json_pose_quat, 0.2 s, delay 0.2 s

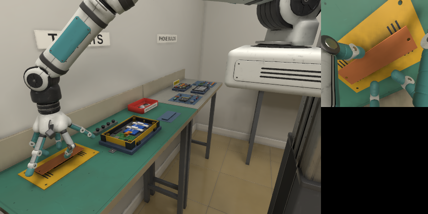R 646 319 39, -1 0 -100, 100 -1 -1, 61, tips 0 -38 140, 113 -37 130, 23 31 140, -22 31 140, -112 -37 129. Base. Camera 105 640 401, 43 -83 -35, -89 -46 1
{"arm": {"position": [0.646, 0.319, 0.039], "rotation": [0.001, -0.710, -0.705, 0.003], "gripper": 0.061, "thumb": [0.000, -0.038, 0.140], "index": [0.113, -0.037, 0.130], "middle": [0.023, 0.031, 0.140], "ring": [-0.022, 0.031, 0.140], "little": [-0.112, -0.037, 0.129]}, "base": [0.000, 0.000, 0.000]}

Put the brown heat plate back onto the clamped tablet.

{"arm": {"position": [0.646, 0.319, 0.017], "rotation": [0.000, -0.710, -0.704, 0.002], "gripper": 0.058, "thumb": [0.000, -0.036, 0.138], "index": [0.112, -0.037, 0.130], "middle": [0.022, 0.029, 0.138], "ring": [-0.021, 0.029, 0.138]}}
